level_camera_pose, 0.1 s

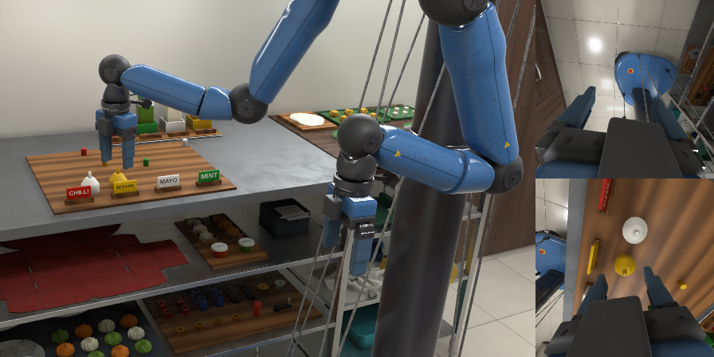R -330 593 1518, 1 100 0, -84 1 54, 62. L 177 559 1041, 0 100 0, -38 0 93, 94. Base. Camera 673, 3 38 93, 100 -7 0
R417648629501600500416501554062 L544640510500600500462500593094 B500500500

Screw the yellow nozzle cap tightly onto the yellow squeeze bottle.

R417648629501600500416500554062
